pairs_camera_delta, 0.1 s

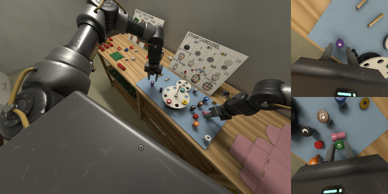R 392 108 581, -2 39 92, 100 -7 5, 29. L 52 -131 704, 0 56 83, 95 25 -17, 43. Camera 598, 0 -56 -83

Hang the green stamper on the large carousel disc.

R: position x=+0 y=-7 z=-10 grip=-5
